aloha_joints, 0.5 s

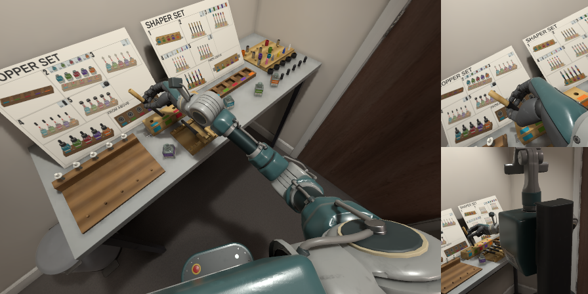R joints 33 19 -36 106 33 -44 73, 594 98 147, 16 89 -42, 98 -11 13, 13, tips 15 33 124, 23 61 125, 6 61 125, -10 41 59, -22 41 54. Torso joints 644. Base. Camera 122 -20 533, 53 -14 -83, -25 -97 0
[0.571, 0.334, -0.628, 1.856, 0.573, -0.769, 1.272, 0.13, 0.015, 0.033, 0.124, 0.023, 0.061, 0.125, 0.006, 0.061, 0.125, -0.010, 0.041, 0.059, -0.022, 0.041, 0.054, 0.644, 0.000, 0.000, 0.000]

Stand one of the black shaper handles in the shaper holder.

[0.521, 0.134, -0.631, 1.861, 0.091, -0.972, 1.762, 0.00, 0.016, 0.038, 0.123, 0.023, 0.059, 0.124, 0.006, 0.059, 0.124, -0.010, 0.041, 0.060, -0.021, 0.040, 0.054, 0.644, 0.000, 0.000, 0.000]
